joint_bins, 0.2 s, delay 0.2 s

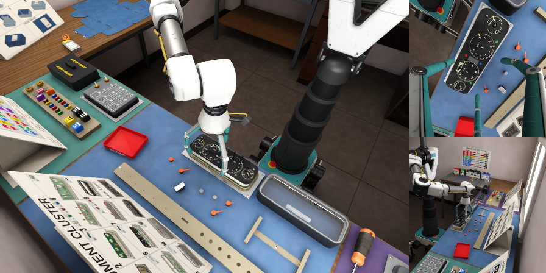R joints 72 48 -87 101 -105 81 -128, 475 -171 76, 0 0 -100, 100 2 0, 127, tips 0 -70 200, 61 35 200, -61 35 200. Torso joints 396. Base. Camera 811 62 684, -49 -38 -79, -62 78 0

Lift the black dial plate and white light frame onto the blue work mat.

124 126 127 125 125 124 128 186 128 128 128 128 128 128 128 128 128 128 128 128 128
